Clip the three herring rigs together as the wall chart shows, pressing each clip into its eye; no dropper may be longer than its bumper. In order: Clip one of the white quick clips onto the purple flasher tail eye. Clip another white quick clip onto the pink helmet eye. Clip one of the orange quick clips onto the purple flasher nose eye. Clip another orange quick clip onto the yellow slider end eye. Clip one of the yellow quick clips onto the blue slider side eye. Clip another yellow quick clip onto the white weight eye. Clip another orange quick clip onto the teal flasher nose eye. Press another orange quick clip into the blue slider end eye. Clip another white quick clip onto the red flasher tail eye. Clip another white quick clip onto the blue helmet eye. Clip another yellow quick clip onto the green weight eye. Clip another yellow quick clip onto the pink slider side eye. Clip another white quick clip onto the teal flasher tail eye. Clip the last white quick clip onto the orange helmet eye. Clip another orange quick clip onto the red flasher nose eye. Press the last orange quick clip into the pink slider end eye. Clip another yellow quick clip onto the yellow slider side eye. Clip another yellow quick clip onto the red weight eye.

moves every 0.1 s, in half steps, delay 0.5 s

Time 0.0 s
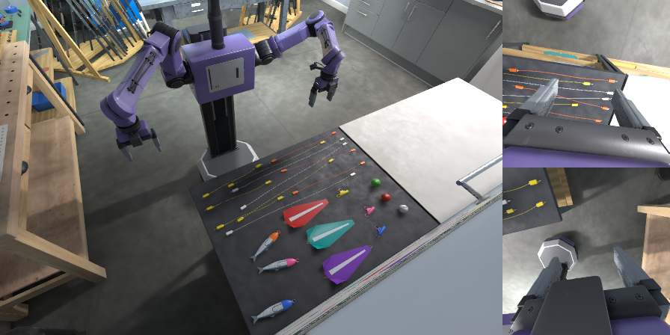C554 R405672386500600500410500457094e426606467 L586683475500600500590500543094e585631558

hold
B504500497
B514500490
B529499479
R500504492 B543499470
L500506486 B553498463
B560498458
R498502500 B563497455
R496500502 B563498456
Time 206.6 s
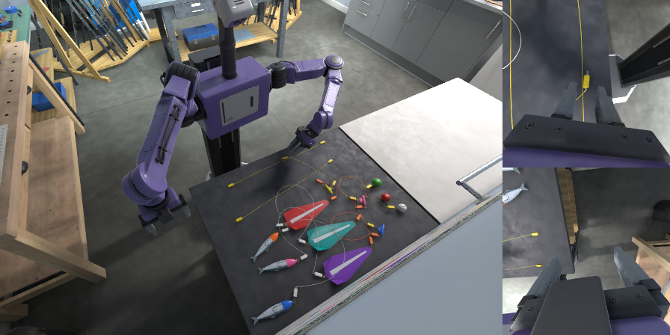C554 R442671319500600500416500446094e452606402 L552727433444581483471500596023e605666521

L496510500500498500500e500504496
L498504500
hold
hold
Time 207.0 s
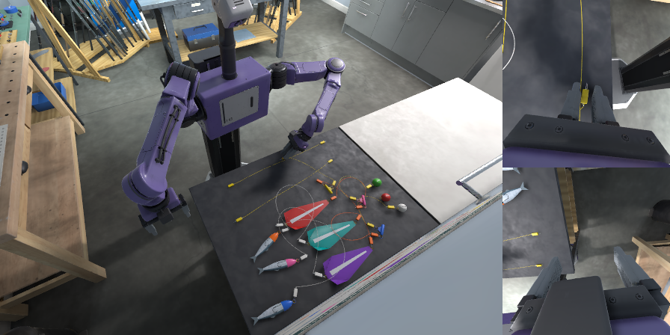C554 R441671319500600500416500445094e451607402 L543731430445581480465500594023e606667516

L500500500500500500477
hold
hold
hold
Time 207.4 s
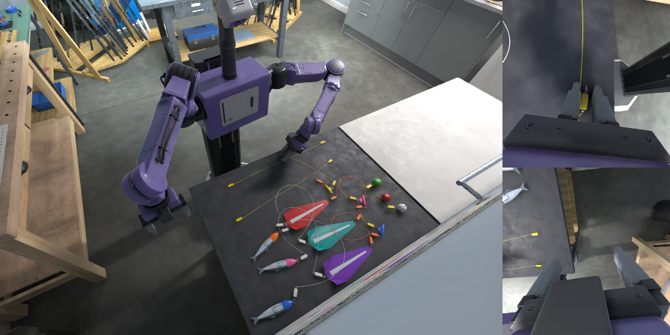C554 R442671319500600500416500446094e451607402 L542734430445581479464500593023e606668515

L500498500
L500484500
L502468498500498500500
L514452492500490500500
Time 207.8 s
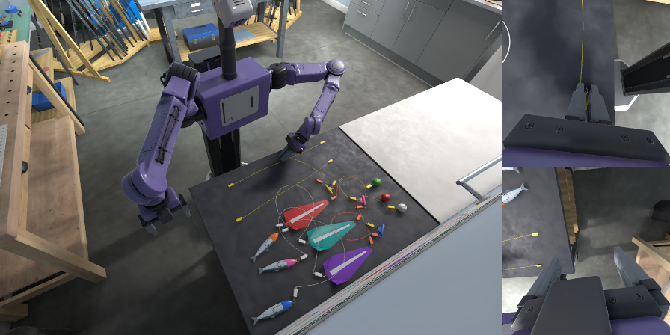C554 R441671319500600500416500446094e451607402 L542734430445581479464500593011e607668515

L526444487500480500500
L536448481500474500500
L536458481500472500500
L528474485500480500500
L516486490
L506494496500494500500
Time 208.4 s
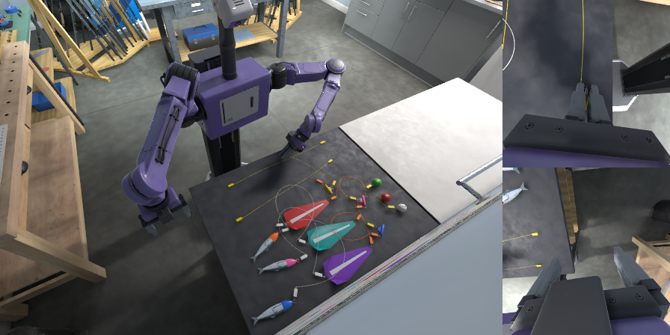C554 R441671319500600500416500446094e451607402 L542730430446581478463500593011e606667516

hold
L500500500
hold
L500498500
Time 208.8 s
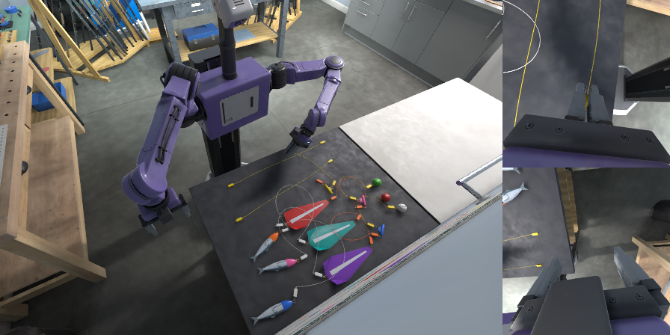C554 R441671319500600500416500446094e451607402 L548723427449581471451500587011e606666520

L500482500
L504460498500496500500
L524428487500474500500
L553404471500448500500
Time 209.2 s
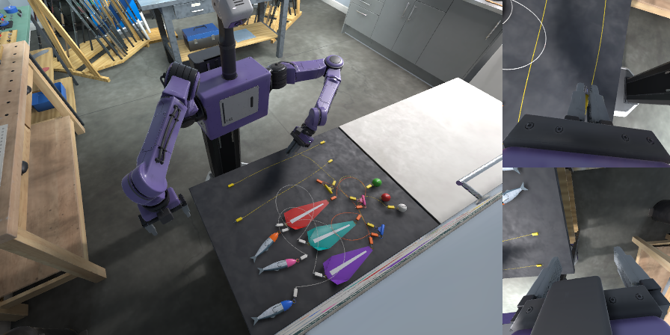C554 R441671319500600500416500446094e451607402 L548722426450581470448500586011e605665521

L589406450500424500500
L618422435500410500500
L640446422500404500500
L652464416498402500500
L656480412498400498500
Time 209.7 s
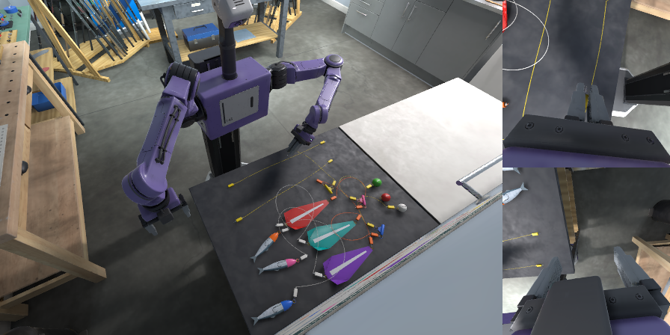C554 R441671319500600500416500446094e451607402 L549718426451581468446500584011e605665522

L660490412498400498500
L660496412500400498500e514486430
L660500412500400498500
L660506410500400498500
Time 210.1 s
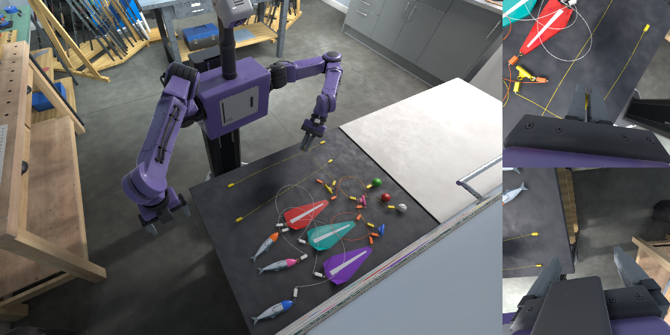C554 R441671319500600500416500446094e451607402 L565705417468581451415499553011e604662525

L658512410498398496500
L658522412498398496500
L654534414498400496500
L650552418500400496500
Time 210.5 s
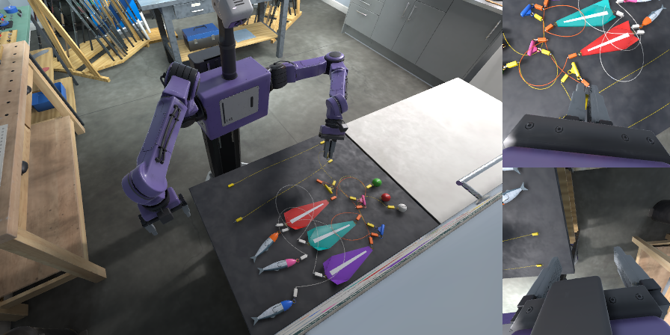C554 R441671319500600500416500446094e451607402 L589702404497581442400499503011e606660518

L638574423500402498500
L608596439500408498500
L573608458500420496500
L541598477500444496500
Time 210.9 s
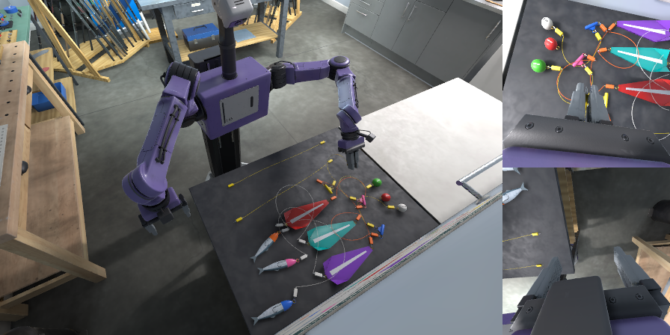C554 R442671319500600500416500446094e452606402 L614704390527582449412499452011e607657502

L518576490
L506546498
hold
hold
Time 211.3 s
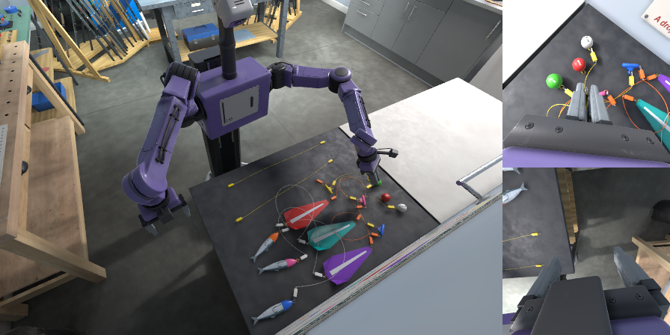C554 R442671319500600500416500446094e452606402 L636713378549582470449500414011e602658477

hold
hold
hold
L504502496
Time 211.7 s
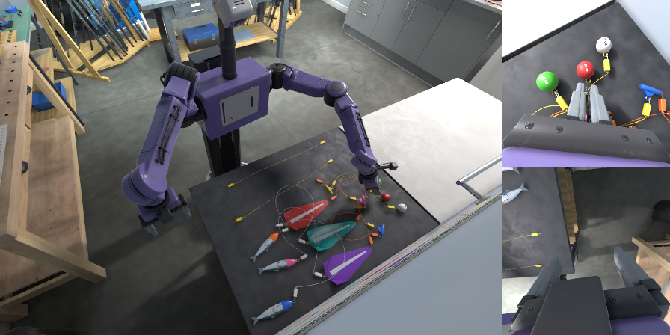C554 R441671319500600500416500446094e452606402 L642726375556581483471500404011e596665465

L510506494
L518508490
L520510489
L518516488498500500500
L512520492
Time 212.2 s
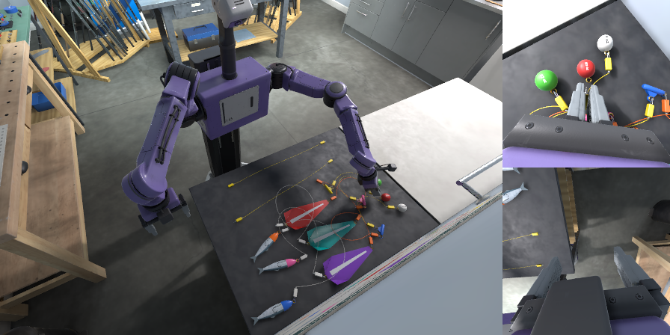C554 R441671319500600500416500446094e452606402 L641727375556581483471500404011e596665465

L506516496
L502508500
L500504506
L498504512
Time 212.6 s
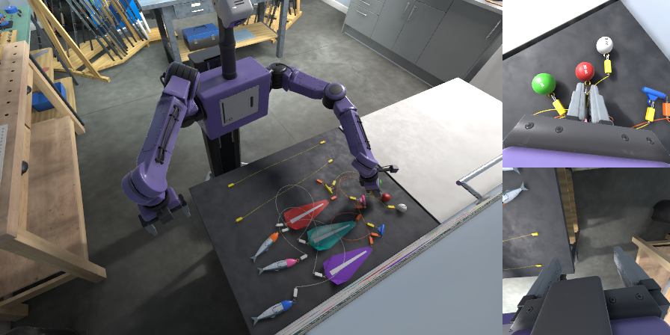C554 R441671319500600500416500446094e452606402 L644728374556581484471500404011e595666463

L498504516
L497506520500498498500
L494512518498498488500
L492520514495498476500
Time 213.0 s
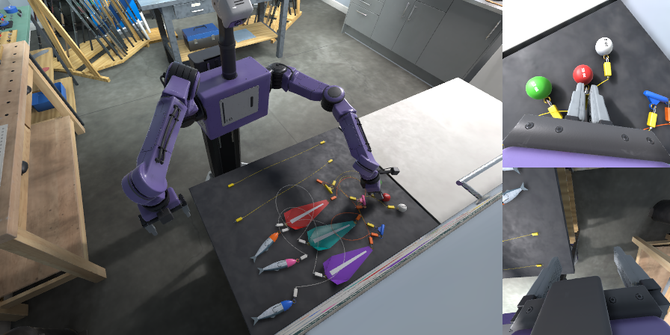C554 R441671319500600500416500446094e452606402 L645730373556581483471500404011e594668462

L496528508495498478500
L504534504
L512536500
L518542498
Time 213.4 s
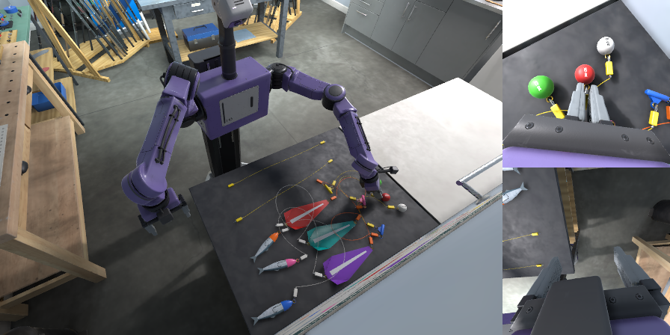C554 R441671319500600500416500446094e451606402 L645730374557580482471499404011e596668464

L522550497
L526558497
L526558497
hold
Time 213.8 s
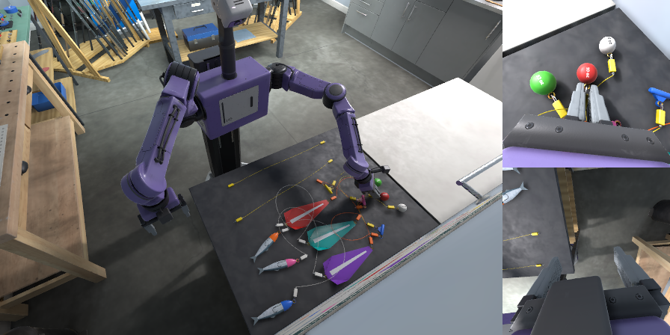C554 R441671319500600500416500446094e451606402 L644732375565573480471499404011e597668466

L522548499
hold
hold
hold
